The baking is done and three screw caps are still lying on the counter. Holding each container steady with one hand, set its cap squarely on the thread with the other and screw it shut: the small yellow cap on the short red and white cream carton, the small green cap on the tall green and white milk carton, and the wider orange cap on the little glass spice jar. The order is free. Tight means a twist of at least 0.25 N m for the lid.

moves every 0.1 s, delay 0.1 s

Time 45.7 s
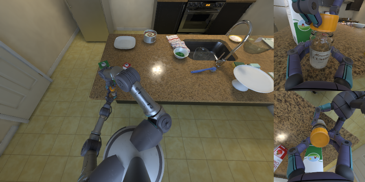C560 R451649343500600500408500460030t500479595i508521596m492520596e487580310 L450662342521503598598500479035t500525595i508479597m492478596e433653246

R501502499500558500500
R501502499500558500500
R501502499500558500500
R501502499499558499500
R501502499499558499500
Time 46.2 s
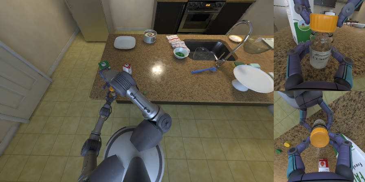C560 R451649343499600500422499562030t500479595i508521596m492520596e482580305 L450662342521503598598500479035t500525595i508479597m492478596e433653246

R501502499500558500500
R501502499500558500500e497502497
R501502499499558500500e500501501
R501503499499558500500e500501502
R501503499499558499500e500501501
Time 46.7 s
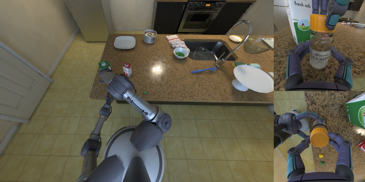C560 R451649343499600500517500599030t500479595i508521596m492520596e480581303 L450662342521503598598500479035t500525595i508479597m492479596e433653246

R500503499499558499500e500502501
R500503499499558500500e500501501
R501503499499554500500e500501501
R501503499500549500500e500501501
R500503499500540500500
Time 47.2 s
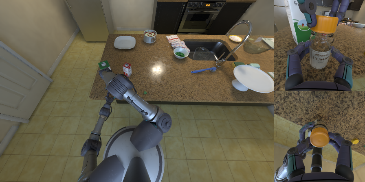C560 R451649343500600500593500536030t500479595i508521596m492520596e480581303 L450662342521503598598500479035t500525595i508479597m492478596e433653246

R500504499499530500500e500501502
R500504500499517500500e501501503
R501503500e501501502
hold
hold
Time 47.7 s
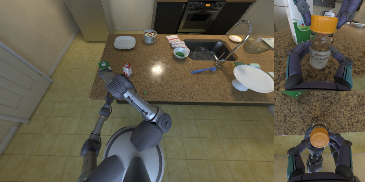C560 R451649343500600500600500500030t500479595i508521596m492520596e481581303 L450662342522503598598500478035t500525595i508479597m492478597e433653246

hold
hold
hold
R500503499500507500500
R500504499500512500500
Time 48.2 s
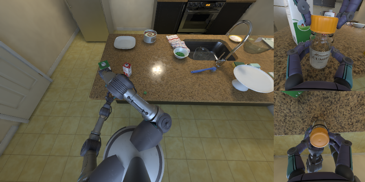C560 R451649343500600500600500499030t500479595i508521596m492520596e480581303 L450662342522503598598500478035t500525595i508479597m492478597e433653246

hold
R501503500499503500500
hold
hold
R500504499500506500500
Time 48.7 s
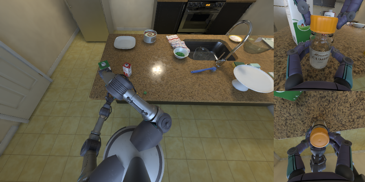C560 R451649343500600500600500490030t500479595i508521596m492520596e480581303 L450662342522503598598500478035t500525595i508479597m492478597e433653246

R500504499500510500500
R501503499499508500500
hold
hold
Lt500469486i500525490m500525490
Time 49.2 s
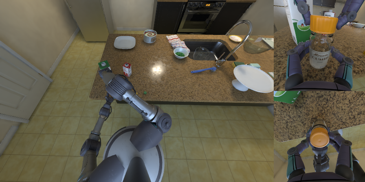C560 R451649343500600500598500481030t500479595i508521596m492520596e480581302 L450662342522503597598500478036t500525595i508478597m492478597e433653246

Lt500488498i500509498m500509498
Lt500501500i500499500m500499500
hold
Li500499500m500499500
Lt500499500i500499500m500499500
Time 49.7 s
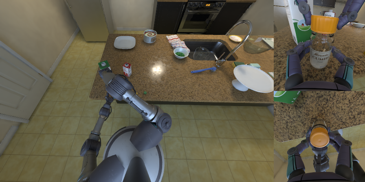C560 R451649343500600500598500481030t500479595i508521596m492520596e480581302 L450662342522503598598500478041t500529595i508477597m492477597e433653246

Lt500501500i500497500m500497500
Lt500505501i500492500m500492500
Lt500509501i500489500m500489500
Lt500513501i500487500m500488500
Lt500507500
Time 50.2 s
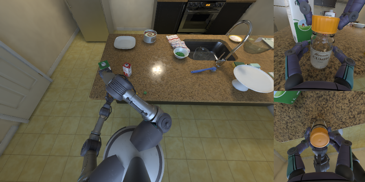C560 R451649343500600500598500480030t500479595i508521596m492520596e480581302 L450662342521503598598500479055t500535596i508469597m492469597e433653246

Lt500502500
hold
hold
hold
hold
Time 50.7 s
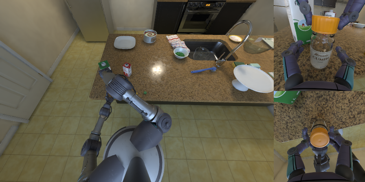C560 R451649343500600500598500480030t500479595i508521596m492520596e480581302 L450662342521503598598500479066t500539596i508462597m492462597e433653246

hold
hold
L500499499
L498499494
L497498486
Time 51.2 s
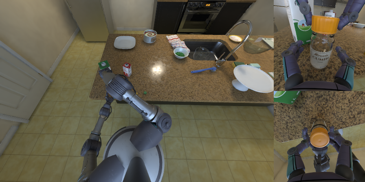C560 R451649343500600500598500480030t500479595i508521596m492520596e480581302 L450661342521503598598500479066t500539596i508462597m492462597e433654245

R500501499 L495496477
R500498500 L494495471
R502494504 L495496474
R506490510500499500500 L496497482
R512490519500498500500 L498499491
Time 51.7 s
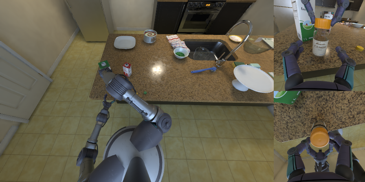C560 R452648344500600500598500480030t500479595i508521596m492520596e481581303 L447660330521503598598500479066t500539596i508462597m492462597e428658232

R518491527
R526494534500498500500
R532496539501497500500
R537498539501497500500
R540499537500497500500
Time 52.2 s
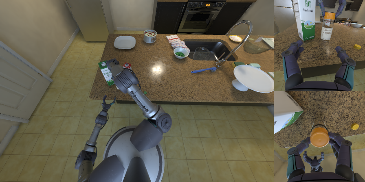C560 R465644361500600500599500485030t500479595i508521596m492520596e490584315 L447660328521503598598500479066t500539596i508462597m492462597e427658232

R543499534500497500500
R545499531500497500500
R546499527500497500500
R548498524500497500500
R550498520500497500500
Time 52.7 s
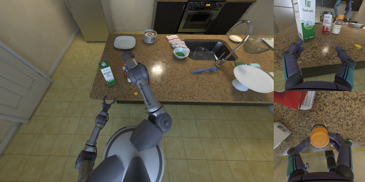C560 R489644378500600500600500490030t500479595i508521596m492520596e504589326 L447660328521503598598500479066t500539596i508462597m492462597e427658232

R550499517501497500500
R547500513
R541502509500498500500
R531505505
R521507502
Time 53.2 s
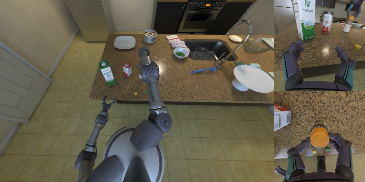C560 R513645385500600500600500495030t500479595i508521596m492520596e517592331 L447660328521503598598500479066t500539596i508462597m492462597e427658232

R510508500500499500500 L500499499
R503508500
R500506500
R500503500 L500500500
R500501499
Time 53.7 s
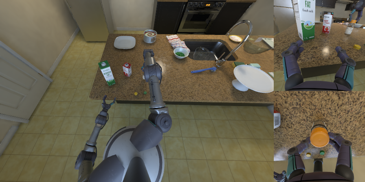C560 R517649386500600500600500496030t500479595i508521596m492520596e518594332 L447660328521503598598500479066t500539596i508462597m492462597e427658232

hold
hold
hold
R500500500
hold
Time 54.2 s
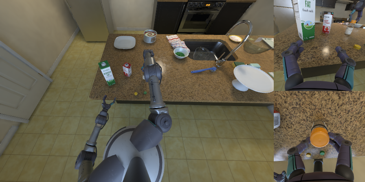C560 R517649386500600500600500496030t500479595i508521596m492520596e518593332 L447660328521503598598500479066t500539596i508462597m492462597e427658232

hold
Rt500520493i500483495m500483495 L508498501498499500500t500503500i500496500m500496500
Rt500499500i500499500m500499500 L517495501497497501500t500505500i500495500m500494500
Ri500501500m500501500 L526489502497493501500t500504500
L529484502496489501500
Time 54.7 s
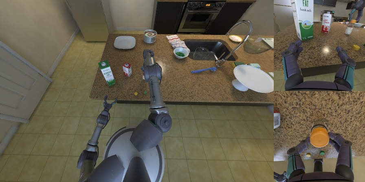C560 R517649386500600500600500496033t500477595i508522596m492521596e518593332 L452658329518506598598500482073t500543596i508458597m492458597e435662233

R500495500t500501500i500501500m500501500 L522484500496488500500
R500488500t500501500i500501500m500501500 L513486499498490500500
R496480500502496501500t500496500i500504500m500505500 L505492499
R491476501503491504500t500491500i500509500m500510500
R484479502506483508500t500487500i500512500m500512500
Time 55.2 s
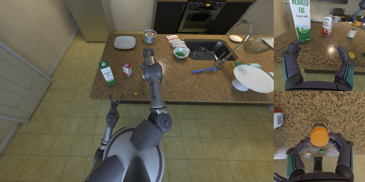C560 R516643386498600502600502500039t500475596i508525596m492525596e518590330 L460652329503510599600500497076t500544596i508457597m492457597e447665235

R477484504510476511500t500488500i500512500m500512500
R472489505513471512500t500489500i500511500m500511500
R469492505515468512500t500491500i500509500m500509500
R468493505518468511500m500506500
R469494506520469511500
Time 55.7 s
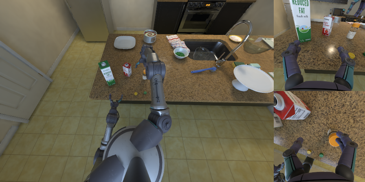C560 R502636389474595516585515550072t500458596i508541597m492541597e521583328 L460652329503510599600500497076t500544596i508457597m492457597e447665235

R470494505520471509500
R473494505520475507500
R480496504516481506500
R487498502510488504500
R494499501505494501500
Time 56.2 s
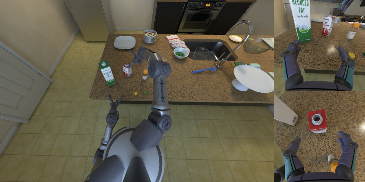C560 R488633392450582529553502585076t500456596i508543597m492543597e525584328 L460652329503510599600500497076t500544596i508457597m492457597e447665235

hold
hold
hold
R496505502
R492512505500499500500
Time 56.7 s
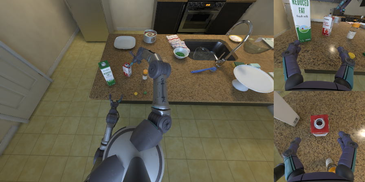C560 R486634392449581529550500587076t500456596i508543597m492543597e524584329 L460652329503510599600500497076t500544596i508457597m492457597e447665235

R487519509500498501500
R484524511
R484524510500499500500
R486520507
R491514504
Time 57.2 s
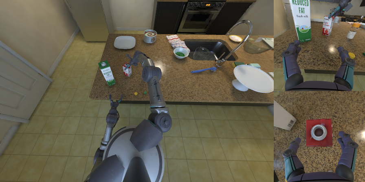C560 R479646397448581528548500588076t500456596i508543597m492543597e516599333 L460652329503510599600500497076t500544596i508457597m492457597e447665235

R495508502
R498503501
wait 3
Rt500505500i500496500m500497500
Rt500506500i500495500m500495500
Ri500495500m500495500
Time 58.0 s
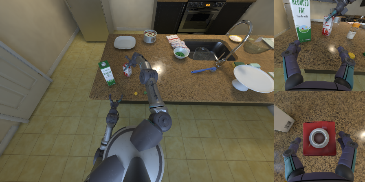C560 R477648398448581528548500588072t500458596i508541597m492542597e514602333 L460652329503510599600500497076t500544596i508457597m492457597e447665235

Rt500503500i500495500m500495500
Rt500502500i500495500m500495500
Rt500502500i500495500m500495500
Rt500503500i500495500m500495500
Rt500503500i500495500m500495500
Rt500503500i500495500m500495500
Rt500503500i500499500m500495500
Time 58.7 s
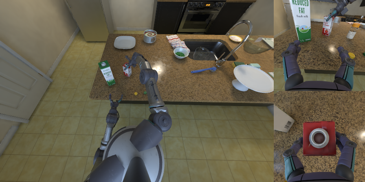C560 R477648398448581528548500588056t500465596i508532597m492532597e514602333 L460652329503510599600500497076t500544596i508457597m492457597e447665235

Rt500504500i500501500m500495500
Rt500504500m500499500
Ri500496500m500496500
Rt500512499i500489499m500489499
Rt500520497i500482498m500481497
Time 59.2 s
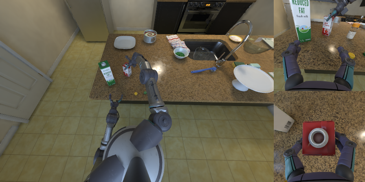C560 R477648398448581528548500588052t500467596i508531597m492531597e514602333 L460652329503510599600500497076t500544596i508457597m492457597e447665235

Rt500522497i500482498m500480497
Rt500523496i500481497m500480496
hold
hold
hold
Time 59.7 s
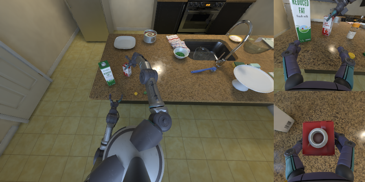C560 R477648398448581528548500588048t500469596i508529597m492529597e514602333 L460652329503510599600500497076t500544596i508457597m492457597e447665235

hold
hold
hold
R500497500
R500495499
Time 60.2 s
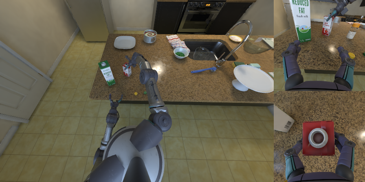C560 R477648398448581528548500588048t500469596i508529597m492529597e514602333 L460652329503510599600500497076t500544596i508457597m492457597e447665235

R499491496500499500500
R498489492500498500500
R495488484500495500500
R492490474500492500500
R489493465500490500500
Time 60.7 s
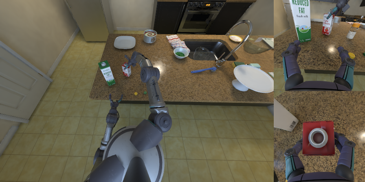C560 R475643392447581525543500590048t500469596i508529597m492529597e517592331 L460652329503510599600500497076t500544596i508457597m492457597e447665234

R487496458500488500500
R485498453500486500500
R485499452500485500500
R485499452500485500500
R485500453500486500500
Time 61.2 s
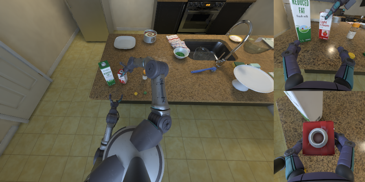C560 R468642369442581512520500598048t500469596i508529597m492529597e522579325 L460652329503510599600500497076t500544596i508457597m492457597e447665234

R487501459500488500500
R489503467499490500500
R492505477499492500500
R495508485500495500500
R498508492t500523495i500480497
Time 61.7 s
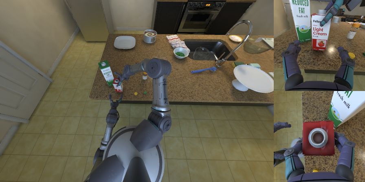C560 R462645351441581500501500600048t500469596i508529597m492529597e522577324 L460652329503510599600500497076t500544596i508457597m492457597e447665235

R500507498
R501505500
R500503500
hold
hold
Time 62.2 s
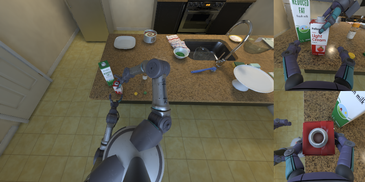C560 R461648350441581500500500600048t500469596i508529597m492529597e522578325 L460652329503510599600500497076t500544596i508457597m492457597e447665235

R500501500i500481497m500481497
Rt500515499i500488499m500488499
Rt500500501i500501501m500502501
Rt500490500i500511500m500511500
Rt500488500i500512500m500512500
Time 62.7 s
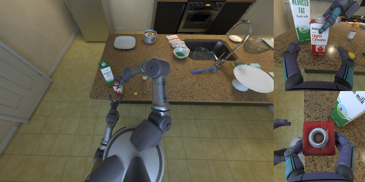C560 R461648350441581500500500600052t500468596i508531597m492531597e522578325 L460652329503510599600500497076t500544596i508457597m492457597e447665235

Rt500489499i500511499m500511499
Rt500495499i500505499m500505499
Rt500499500i500501500
Ri500499500
hold
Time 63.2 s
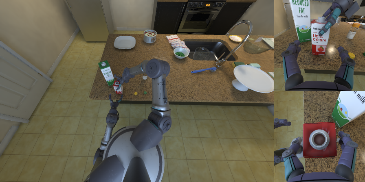C560 R461648350441581500500500600073t500458596i508542597m492542596e522578325 L460652329503510599600500497076t500544596i508457597m492457597e447665235

hold
hold
hold
hold
R501499500
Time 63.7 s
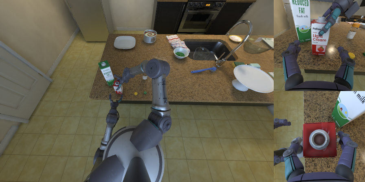C560 R461648350441581500500500600072t500458596i508541597m492542596e522578325 L460652329503510599600500497076t500544596i508457597m492457597e447665235

R504494499
R508488499
R515481500
R521478499500499498500
R525487496502495493500
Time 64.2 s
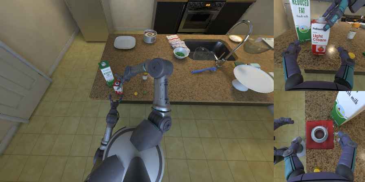C560 R466642350441581500500500600072t500458596i508541597m492542596e527573321 L460652329503510599600500497076t500544596i508457597m492457597e447665235

R527501494503491488500
R529517492504487483500
R531529490506483478500
R534530490507480475500
R536526492506480476500
